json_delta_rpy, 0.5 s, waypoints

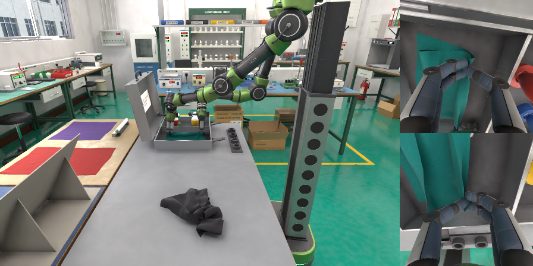R 496 -58 58, 0 1 -100, 16 -99 -1, 0, tips 0 -6 141, 12 7 144, -12 8 145. L 692 -27 57, 11 0 -99, 19 -98 2, 0, tips 0 3 140, 12 -6 143, -12 -6 144. Base. Camera 265 1320 634, 16 -91 -39, -99 -17 -1

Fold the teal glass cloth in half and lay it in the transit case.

{"right": {"position": {"x": 3.7, "y": -22.5, "z": -16.0}, "rotation": {"roll": -0.3, "pitch": -0.1, "yaw": 0.0}, "thumb": {"thumb_x": 0.0, "thumb_y": 17.6, "thumb_z": -9.8}, "index": {"index_x": 0.0, "index_y": -15.1, "index_z": -7.5}, "middle": {"middle_x": 0.0, "middle_y": -16.0, "middle_z": -8.5}}, "left": {"position": {"x": 3.3, "y": -21.2, "z": -16.6}, "rotation": {"roll": -1.2, "pitch": -6.1, "yaw": 1.7}, "thumb": {"thumb_x": 0.0, "thumb_y": -15.7, "thumb_z": -9.2}, "index": {"index_x": 0.0, "index_y": 13.9, "index_z": -7.0}, "middle": {"middle_x": 0.0, "middle_y": 15.7, "middle_z": -7.4}}}
